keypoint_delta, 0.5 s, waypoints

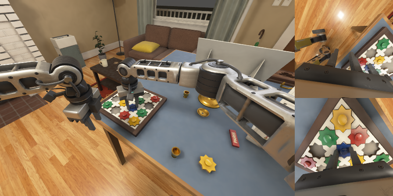R -75 409 391, 0 100 0, -94 0 -35, 34. L -193 345 246, 0 100 0, 17 0 99, 34. Base. Camera 444, 0 67 74, 100 0 0

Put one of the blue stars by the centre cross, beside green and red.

R509469499501500501501501501 L500500500500499500501499500 B500500500
